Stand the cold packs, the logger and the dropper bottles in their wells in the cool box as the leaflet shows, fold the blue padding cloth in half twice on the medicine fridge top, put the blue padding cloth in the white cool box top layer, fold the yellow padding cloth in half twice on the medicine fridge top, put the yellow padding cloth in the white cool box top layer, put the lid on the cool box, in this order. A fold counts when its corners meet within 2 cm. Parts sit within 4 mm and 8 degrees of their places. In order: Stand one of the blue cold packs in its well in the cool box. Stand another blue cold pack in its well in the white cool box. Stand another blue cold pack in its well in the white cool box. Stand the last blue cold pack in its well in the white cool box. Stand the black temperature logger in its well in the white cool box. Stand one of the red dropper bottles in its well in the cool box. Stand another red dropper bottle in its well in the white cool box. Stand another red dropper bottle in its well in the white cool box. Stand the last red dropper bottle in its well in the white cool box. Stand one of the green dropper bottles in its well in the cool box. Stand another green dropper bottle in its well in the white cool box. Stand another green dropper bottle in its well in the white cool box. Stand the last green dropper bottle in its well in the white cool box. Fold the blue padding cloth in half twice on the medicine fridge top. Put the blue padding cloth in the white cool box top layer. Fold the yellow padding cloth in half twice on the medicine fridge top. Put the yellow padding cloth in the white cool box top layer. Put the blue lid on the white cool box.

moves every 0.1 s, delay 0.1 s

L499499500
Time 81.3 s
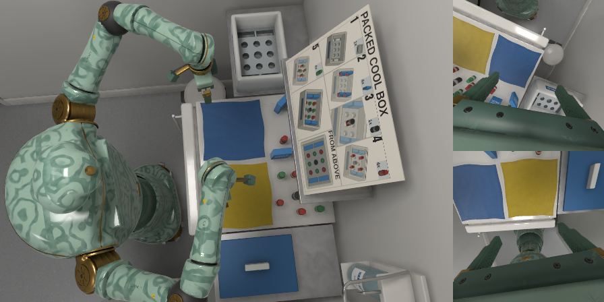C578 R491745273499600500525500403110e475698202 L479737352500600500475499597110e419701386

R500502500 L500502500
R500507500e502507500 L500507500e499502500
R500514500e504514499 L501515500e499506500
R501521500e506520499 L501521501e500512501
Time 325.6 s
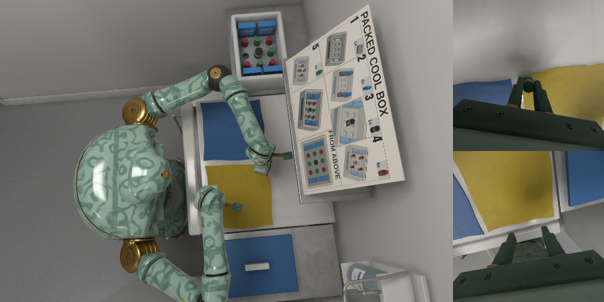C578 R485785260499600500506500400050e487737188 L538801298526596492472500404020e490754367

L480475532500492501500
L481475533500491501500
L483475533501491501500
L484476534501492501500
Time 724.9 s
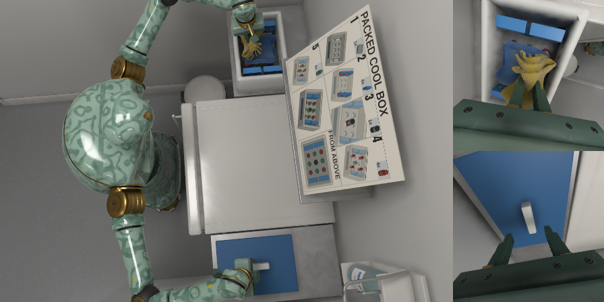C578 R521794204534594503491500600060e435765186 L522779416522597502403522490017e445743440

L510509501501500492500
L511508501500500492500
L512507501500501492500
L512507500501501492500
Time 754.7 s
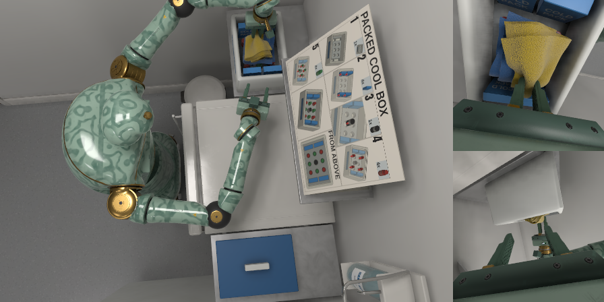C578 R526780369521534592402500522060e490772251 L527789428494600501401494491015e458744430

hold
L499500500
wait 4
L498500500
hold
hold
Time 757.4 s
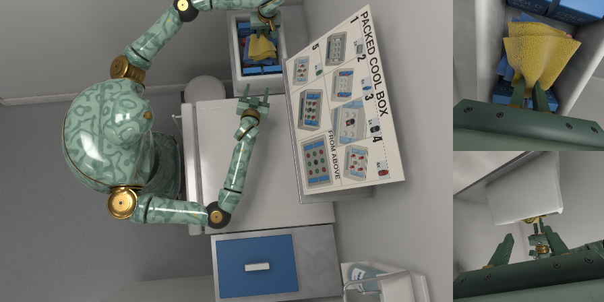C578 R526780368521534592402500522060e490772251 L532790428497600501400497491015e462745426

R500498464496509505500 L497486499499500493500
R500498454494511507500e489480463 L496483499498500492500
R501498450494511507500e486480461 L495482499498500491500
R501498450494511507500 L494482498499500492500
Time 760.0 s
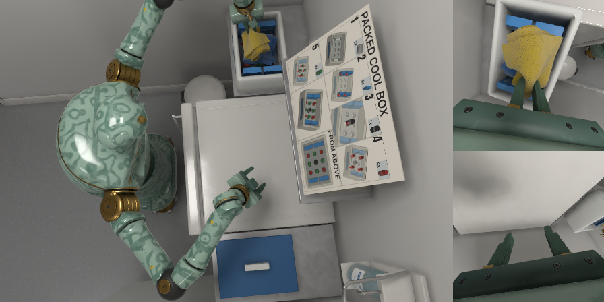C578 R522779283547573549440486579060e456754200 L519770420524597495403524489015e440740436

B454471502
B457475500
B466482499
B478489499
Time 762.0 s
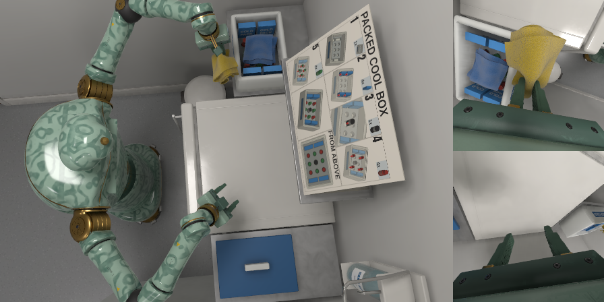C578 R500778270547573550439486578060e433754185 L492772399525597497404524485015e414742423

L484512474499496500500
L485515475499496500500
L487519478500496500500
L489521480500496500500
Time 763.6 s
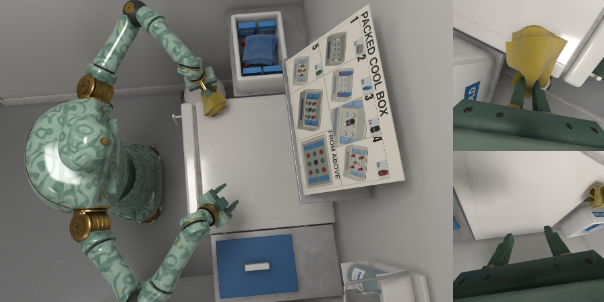C578 R500778270547573550439486578060e433754185 L480802375525597500407524473015e416754427

hold
hold
hold
hold
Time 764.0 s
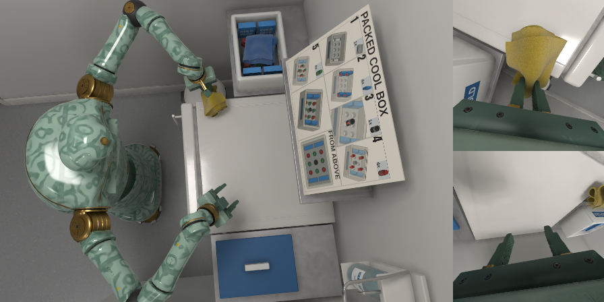C578 R500778270547573550439486578060e433754185 L480802375525597500407524473015e416754427

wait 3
L499504499500499500500
L498509499
L499511499499499499500
L501509500499499498500
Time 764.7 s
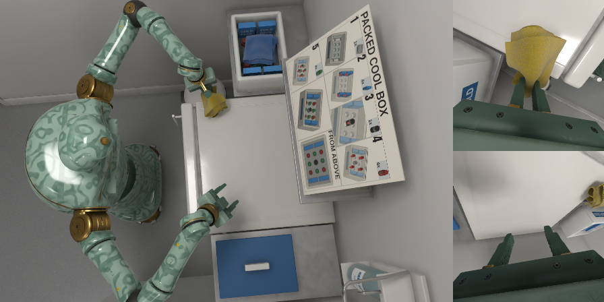C578 R500778270547573550439486578060e433754185 L480804375525597500407524472015e416754427

L504507500499499497500
L508505501500499497500
L511504501
L513504501
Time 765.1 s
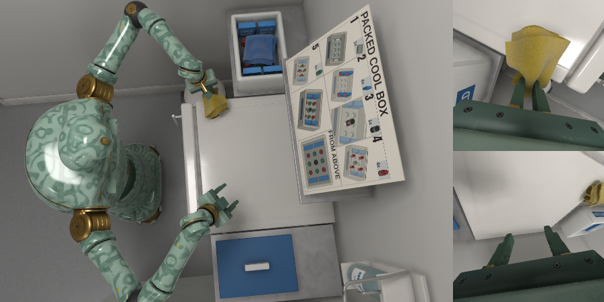C578 R500778270547573550439486578060e433754185 L482808375528596499408527472015e417756427

L514504501501500499500
L512503501502500500500
L507502501503500500500
L503501500504499500500e506494494
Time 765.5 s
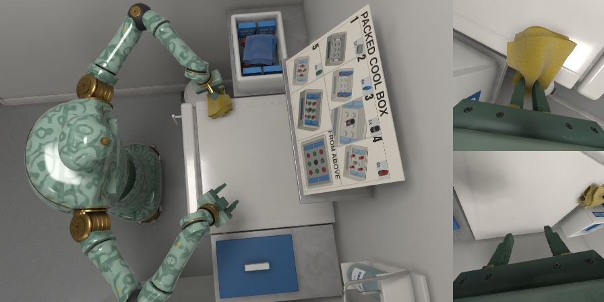C578 R500778270547573550439486578060e433754185 L487810375528596501408527472015e420757425

L498501500504499501500e505493494
L496502500504500503500
L494502500503500504500
L493502499501500505500
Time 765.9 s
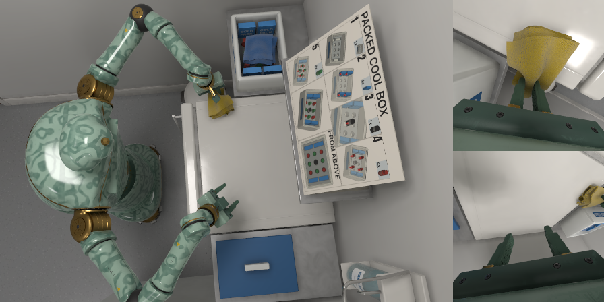C578 R500778270547573550439486578060e433754185 L487811375526596506407526474015e422754423

L492502499500500506500
L492503499499500507500
L492504500498499508500
L493504500498499510500
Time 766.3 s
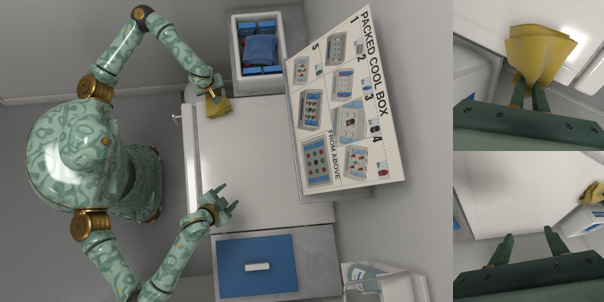C578 R500778270547573550439486578060e433754185 L485812375518598507405519474015e424754422

L494504500498500510500
L495504499498500510500
L497504499498500508500
L498504500498500506500
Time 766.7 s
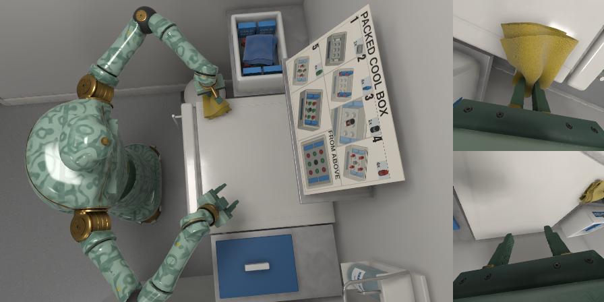C578 R500778270547573550439486578060e433754185 L482814375504600504404505473014e426754420

L498504500
L499503500
hold
hold
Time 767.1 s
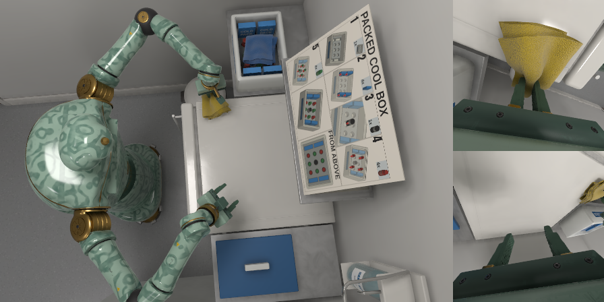C578 R500778270547573550439486578060e433754185 L482815375500600502404500473014e427755419

L499502499
L499502498500500500510
L499501498500500500508
L500500498500500500505
hold
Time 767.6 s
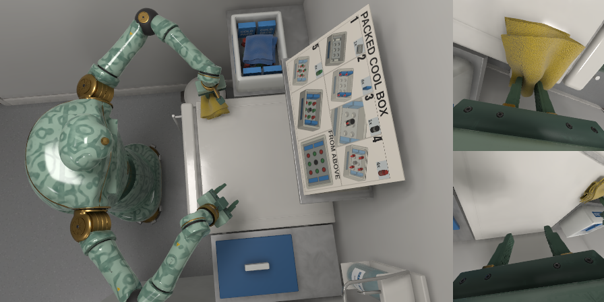C578 R500778270547573550439486578060e433755185 L482816374500600502404500473023e427755419

hold
hold
hold
hold
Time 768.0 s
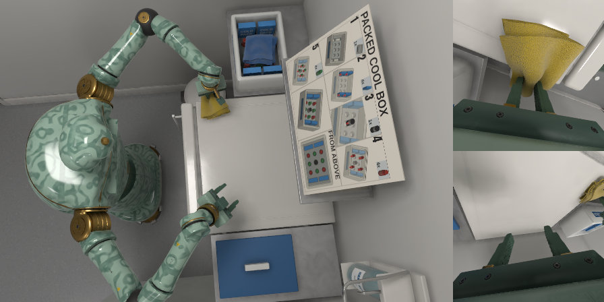C578 R500778270547573550439486578060e433754185 L482816374499600502404500473023e427755419

hold
L499500500
L499500500500500500508
hold
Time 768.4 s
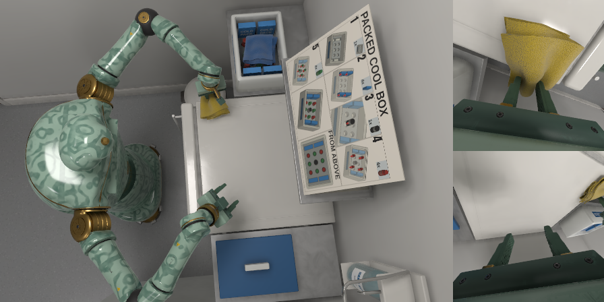C578 R500778270547573550439486578060e433754185 L482816374500600502404500473030e427755419

L500501500500500500508
hold
L499501500500500500508
L499501500
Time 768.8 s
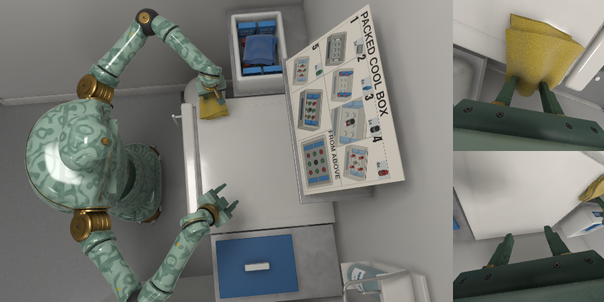C578 R500778270547573550439486578060e433754185 L482816374499600502404500473046e427755419

L499501500500500500509
hold
L500500500500500500506
L500499500
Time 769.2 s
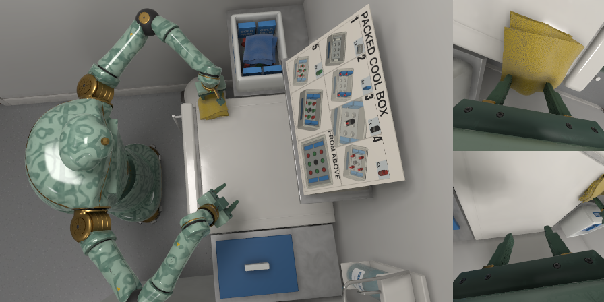C578 R500778270547573550439486578060e433754185 L482816374499600502404500473062e427755419

L499497500
L499493500
L499489500
L499485500
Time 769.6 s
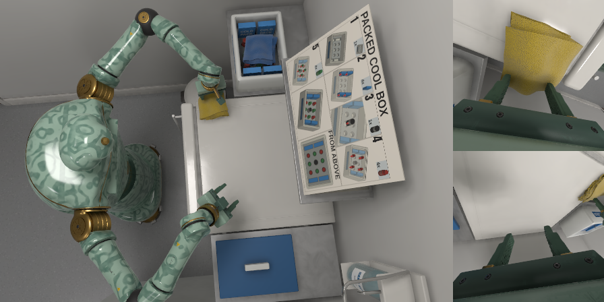C578 R500778270547573550439486578060e433754185 L482815374499600502404500473068e427755419

L499482500
L500480500
L499481501
L499488501
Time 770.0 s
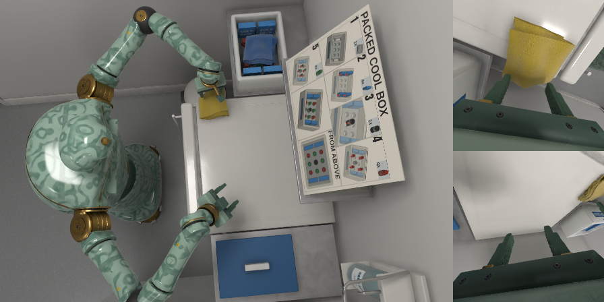C578 R500778270547573550439486578060e433754185 L482807374499600502404500473068e426752418

L499496501
hold
hold
L499499502498497500500
L498498504495493500500
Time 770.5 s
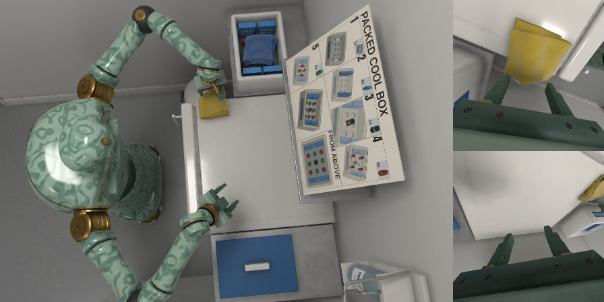C578 R500778270547573550439486578060e433754185 L482805374499600501404500473068e426750418

L497497506492490500500
L496496507491487500500
L496496508490486500500
L496496508489486500500
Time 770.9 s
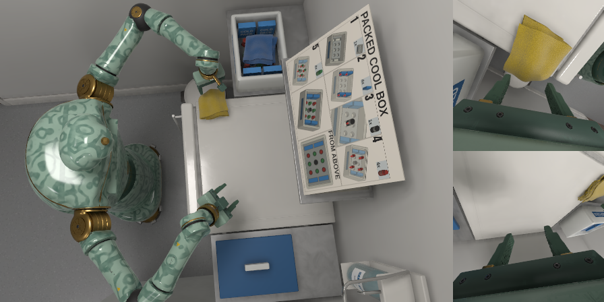C578 R500778270547573550439486578060e433754185 L481804377500600490409496458068e422753422

L497496508489486499500
L497497507490486500500
L497497507490486500500
L497498507489486500500
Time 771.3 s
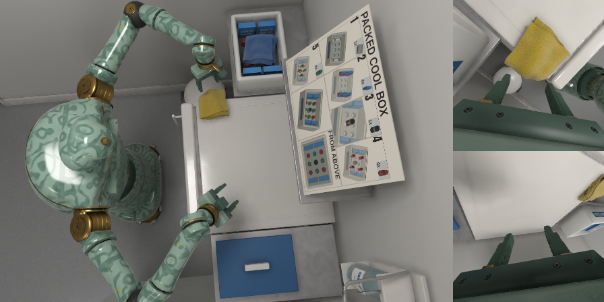C578 R500778270547573550439486578060e433754185 L480803380504597477418490443068e416758428

L496499506489486501500
L496500506489487503500
L497501505489487504500
L497501505489487504500
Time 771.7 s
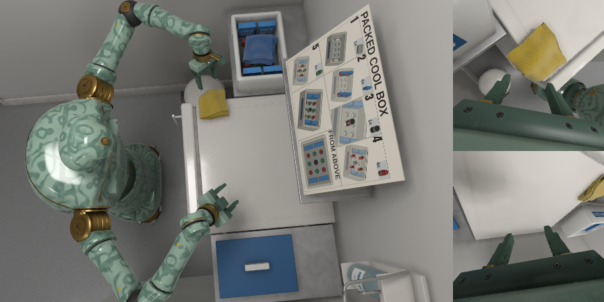C578 R500778270547573550439486578060e433754185 L478803383508592461433476429068e409762433

L496502505489488505500
L497503504489488505500
L497504504488488505500
L497504504488488505500
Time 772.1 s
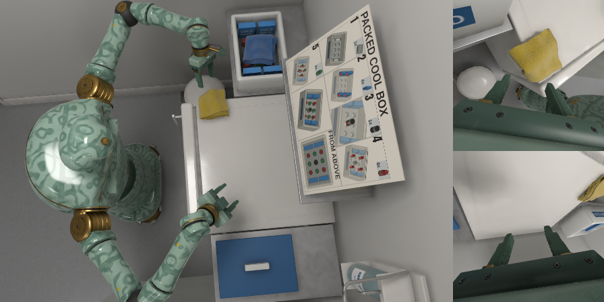C578 R500778270547573550439486578060e433754185 L477804385511585449449460424068e404767435

L498504504489488505500
L499504503489488505500
L499504502488488506500
L499505502488489507500
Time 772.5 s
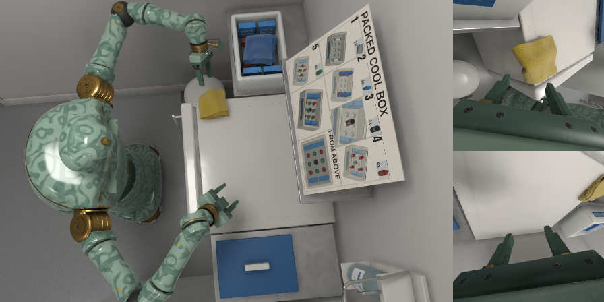C578 R500778270547573550439486578060e433754185 L476806386515577438464446424068e399770437

L499505502488490508500e494502502
L500505502488491509500
L501505501488491509500
L501507501488491509500
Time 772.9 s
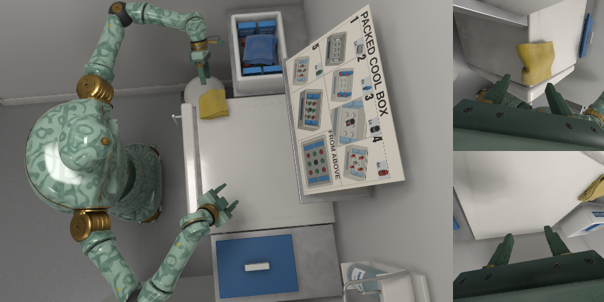C578 R500778270547573550439486578060e433754185 L476808387517566426485428432068e396772438

L501506501488491508500
L501506502488491508500
L501506501489492508500
L501505501490493507500
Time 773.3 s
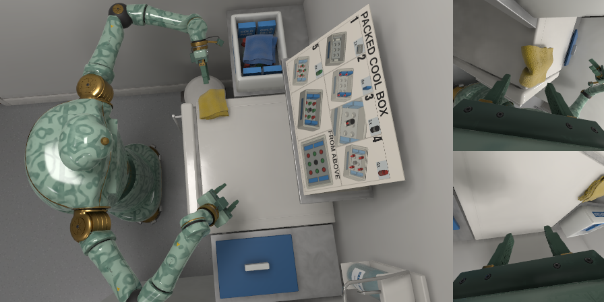C578 R500778270547573550439486578060e433754185 L477811388519555419500417444068e395774439

L501503501493495505500
L500501501496497503500
L500500500498498501500
hold
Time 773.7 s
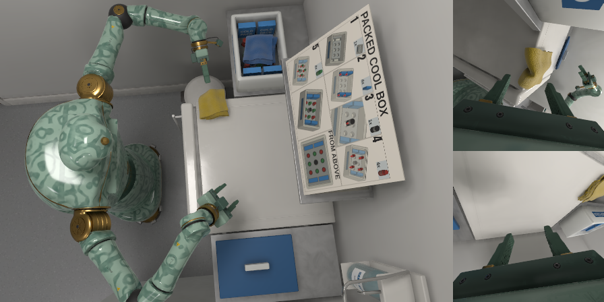C578 R500778270547573550439486578060e433754185 L477813388522548415511412454068e395776439

hold
hold
L500501497498501500512
L500503494496501500500
L501504492495501499500
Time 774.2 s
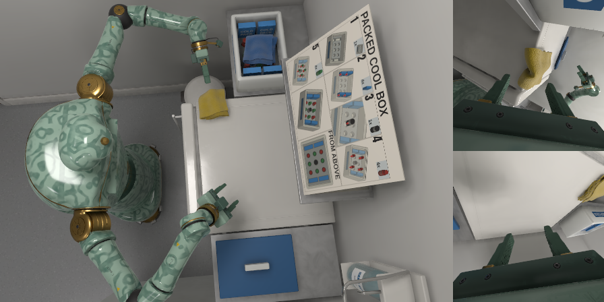C578 R500778270547573550439486578060e433754185 L478813387521546414511411456080e395776439

L502505490494500498500
L503505489494500498500
L502504488494501499500
L502502488495501499500
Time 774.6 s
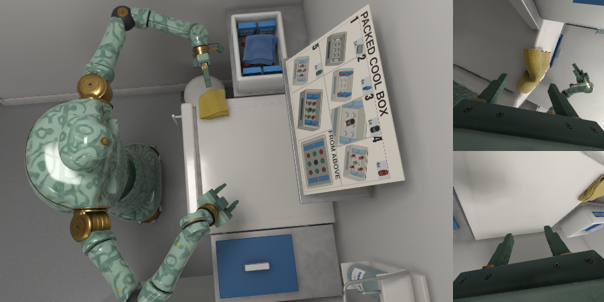C578 R500778270547573550439486578060e433754185 L479816383522538410509407463080e397777438

L502502488496500499500
L502501487
L502501487498500500500
L502500488498500500500
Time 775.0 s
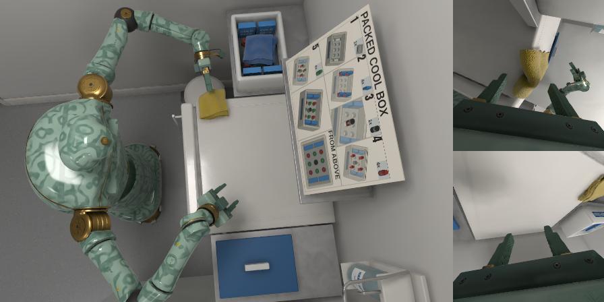C578 R500778270547573550439486578060e433754185 L480817379522534408508406467080e399779437

L502500490498500499500
L501500493
L501500495
hold
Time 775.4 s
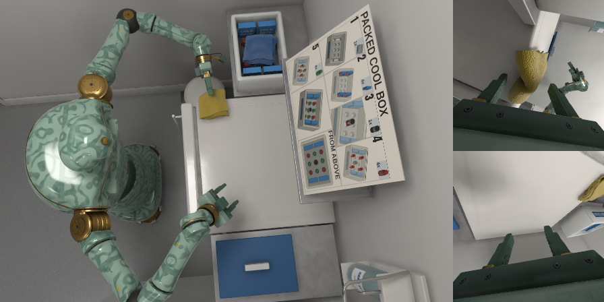C578 R500778270547573550439486578060e433754185 L481817374522531407507405470080e401780437

hold
hold
L499499500500500500492
hold
hold
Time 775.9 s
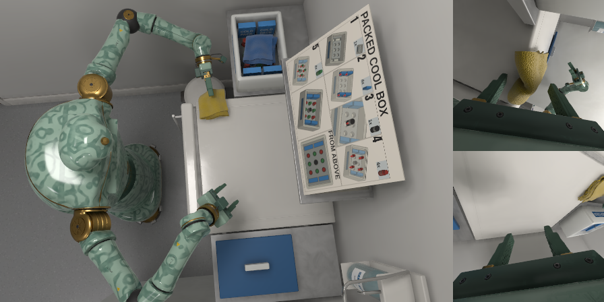C578 R500778270547573550439486578060e433754185 L481817374522531407507405470072e401780437

hold
L500500500500500500492
hold
hold
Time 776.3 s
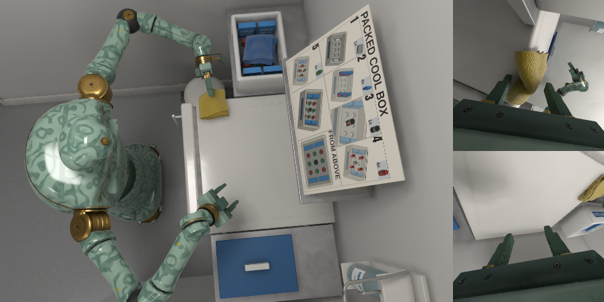C578 R500778270547573550439486578060e433754185 L481817374522531407507405470064e401780437

L499499500
L499499500500500500492
hold
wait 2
L499499500500500500492
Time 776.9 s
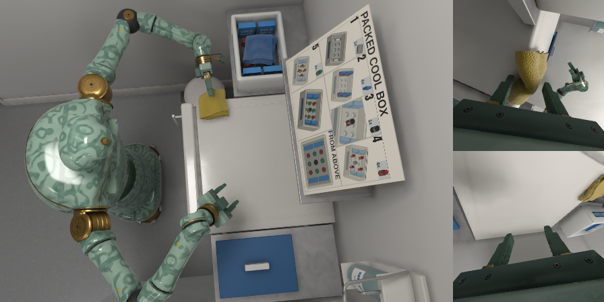C578 R500778270547573550439486578060e433754185 L481817374522531407507405470056e401780437

hold
hold
hold
L500500500500500500492
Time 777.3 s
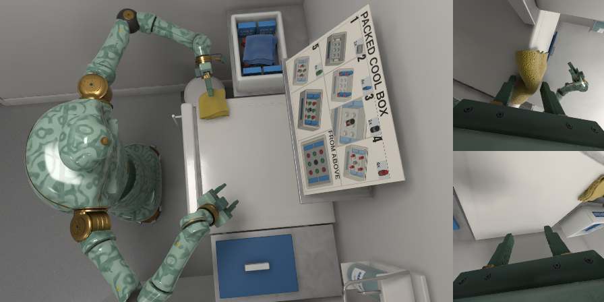C578 R500778270547573550439486578060e433754185 L481817374522531407507405470048e401780437

hold
hold
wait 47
L499499500500500500490
L499499500500500500490
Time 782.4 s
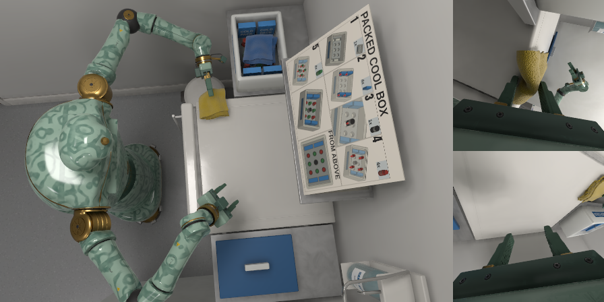C578 R500778270547573550439486578060e433754185 L481817374522531407507405470040e401780437

hold
hold
L500499500500500500490
L500499500500500500490
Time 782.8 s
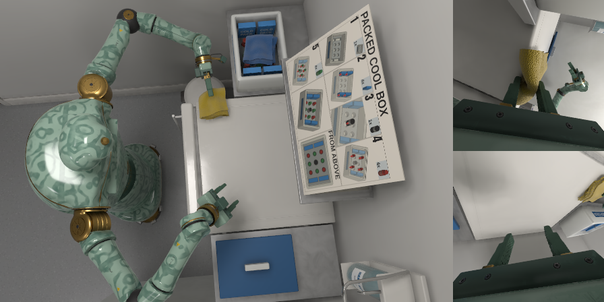C578 R500778270547573550439486578060e433754185 L481817374522531407507405470021e401780437

hold
L499500500500500500503
L499500500500500500493
L499500500500500500490
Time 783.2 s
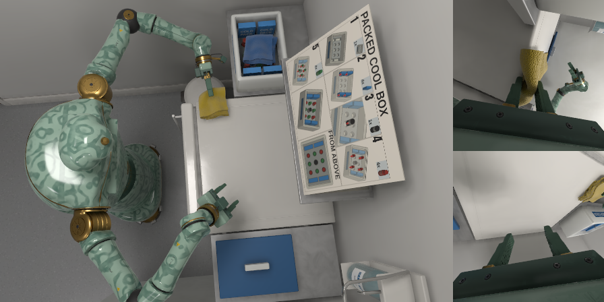C578 R500778270547573550439486578060e433754185 L481817374522531407508405470025e401780437

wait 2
L500499500500500500492
L500499500500500500492
L500499500500500499492
hold
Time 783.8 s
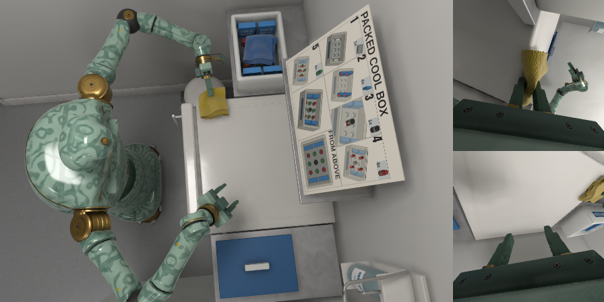C578 R500778270547573550439486578060e433754185 L481817374522531407507405470017e401780437

L499500500500500500500
hold
L499499500500500500493
L499499500500500500493
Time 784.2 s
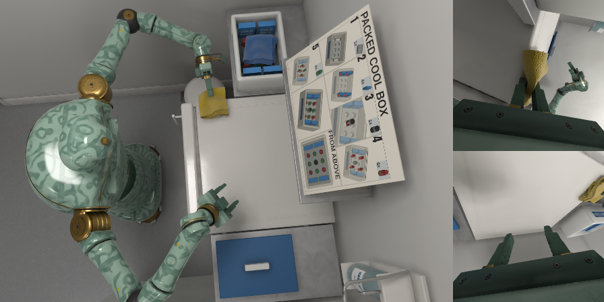C578 R500778270547573550439486578060e433754185 L481817374522531407507405470014e401780437

L500499500500500500494
hold
hold
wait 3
L497500499
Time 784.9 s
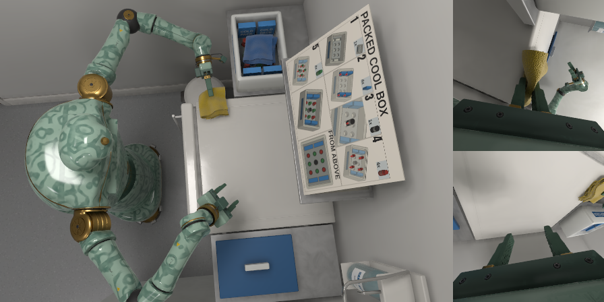C578 R500778270547573550439486578060e433754185 L481817374522531407507405470013e401780437

L494500498
L492500498500499500500
L490499498
L490499498
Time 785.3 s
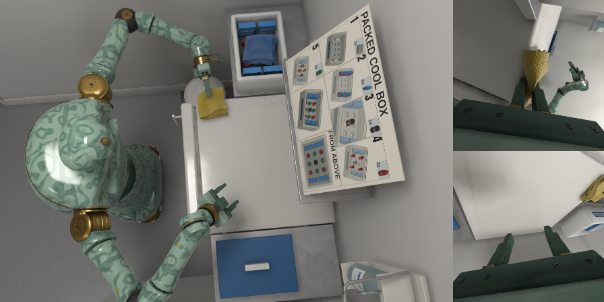C578 R500778270547573550439486578060e433754185 L479817373522531408507405470013e400780437

L491500498500501500517
L494500499
L497500500500500501531
hold
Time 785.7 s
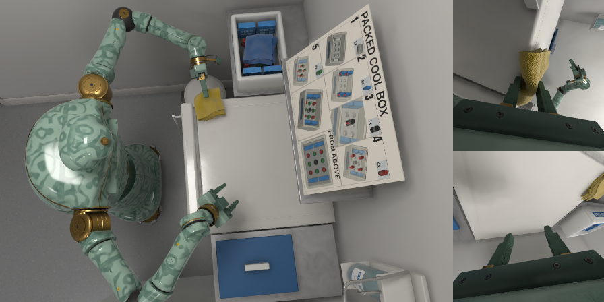C578 R500778270547573550439486578060e433754185 L476817373522531407507405470044e397780438

L499500501500500500521
L500501501
L501501501
L504500501
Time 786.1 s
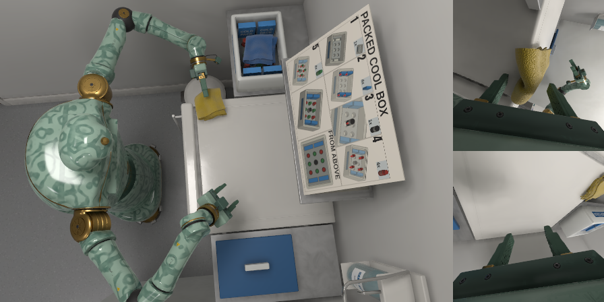C578 R500778270547573550439486578060e433754185 L476817373522531408507405470076e397780438

L507499502
L510499502
L512499502
L512500502e512498496
